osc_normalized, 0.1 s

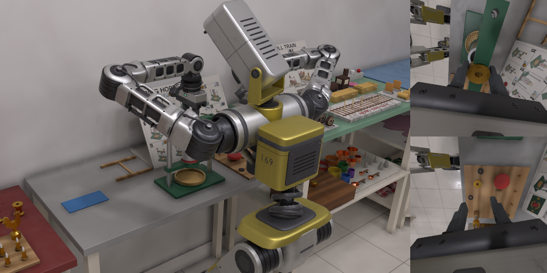R 262 -185 193, 0 0 -100, 97 26 0, 46. L 322 59 233, 0 0 -100, 100 -1 0, 40. Base. Camera -841 935 854, 71 -57 -42, -62 -79 3

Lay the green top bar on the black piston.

[0.000, 0.000, 0.000, 0.000, 0.000, 0.000, 0.16, 0.002, -0.003, -0.014, 0.000, 0.000, 0.000, 0.46, 0.000, 0.000, 0.000]
